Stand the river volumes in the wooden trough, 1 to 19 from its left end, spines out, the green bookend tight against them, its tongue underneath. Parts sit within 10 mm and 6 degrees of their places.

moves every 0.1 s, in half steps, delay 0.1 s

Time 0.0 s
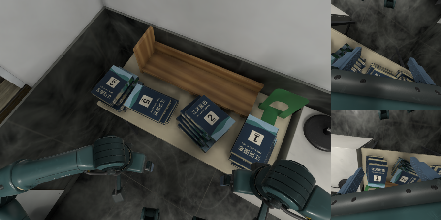C567 R546641253500600499401501516110e601597203 L466655268500600499401500516110e394611249

hold
R500494500 L500494500
R500482500e500482500 L500482500e500482500
R500464500e500464500 L500464500e500464500
R500452500e500452500 L500450500e500452500
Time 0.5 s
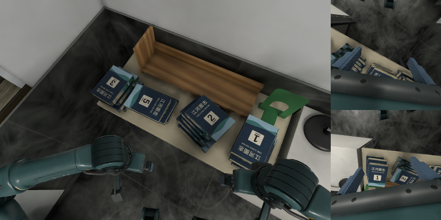C567 R546637253500600499401501517110e601593203 L466651268500600499401500516110e394607249

R500446500e498452500 L500446500e500452500
R500450500e498454500 L500450500e500454500
R500454500e500456500 L500454500e500456500
R500464500e502458500 L500464500e500458500
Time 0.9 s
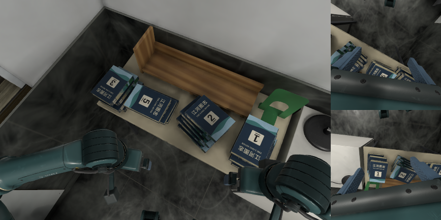C567 R546627253501600499401501517110e601586203 L466641268500600499401500516110e395600248

R500478500e502468500 L500478500e498468501
hold
hold
hold
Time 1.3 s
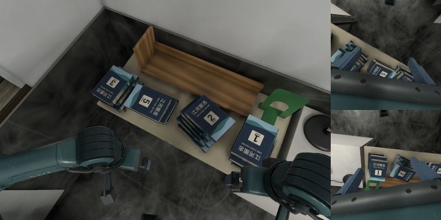C567 R546624253501600499401501516110e601580203 L466637268500600499401500516110e394594249

hold
hold
L502500500
L505502495497500495500
L513504489493502488500
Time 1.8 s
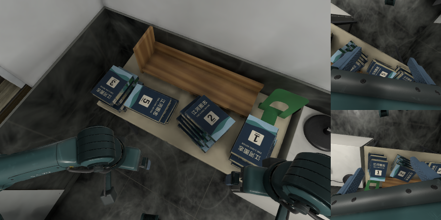C567 R546624253500600499401501517110e601580203 L466637268500600499401500516110e394594249

L523504481488504483500
L534502473484504475500
L541498467480502466500
L545492462473502458500
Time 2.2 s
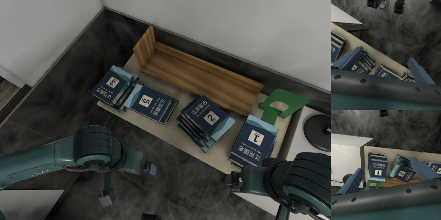C567 R546624253500600499401501517110e601580203 L473638262519597487404521517110e392598249

L550482459469502451500e475550500
L554468458466498446500e475558500
L552454459465494442500
L546436464462490437500
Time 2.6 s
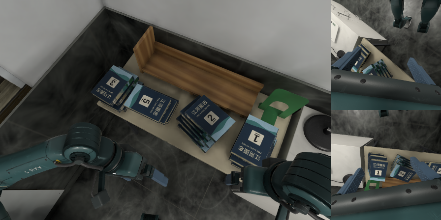C567 R546624253500600499401501517110e601580203 L483633254548582469415553509110e388606249

L537418476459484432500
L524404494458478430500e461566474
L508394510456474431500
L490388531453468432500
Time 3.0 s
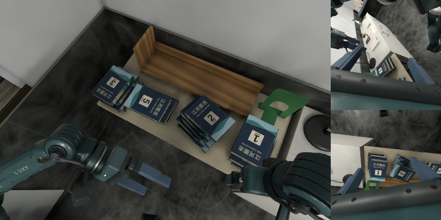C567 R546624253500600499401501517110e601580203 L489612251586533461456586475110e378621243

L473388551453462434500
L453394571452456438500e456548446
L435406587451452442500
L420424597449448448500
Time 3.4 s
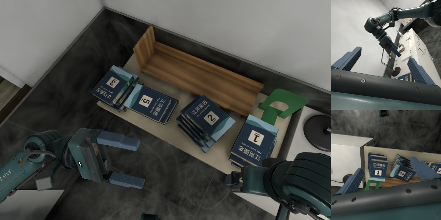C567 R546624253500600499401501517110e601580203 L480591265598482489508579440110e370630232

L408446603447446456500
L401468607445446463500
L400490603446446470500
L404510593448448479500
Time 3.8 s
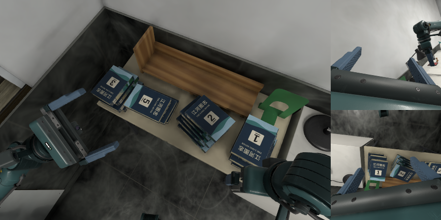C567 R546623253500600499401501517110e601580203 L461583287585462537552545427110e363631219

L409530582446450486500
L416544572447452491500
L428558558447456497500
L437566544448462501500
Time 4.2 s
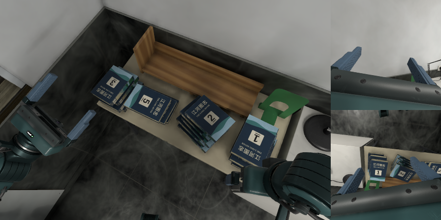C567 R546623253500600499401501517110e601580203 L445591300566475571575517437110e359627211

L449572528449468506500e493462471
L461578515452472511500e498478485
L470576505453474513500e500496498
L476574496457478514500e502516509
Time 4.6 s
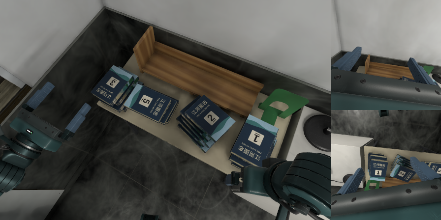C567 R546624253501600499401501517110e601579203 L434608305546511588589501454110e358620205

Re498502500 L482566489462484513500e504432484
L489562485464488513500e505412481
L499564481463490515500e509408490
L510564478463492517500e510428502
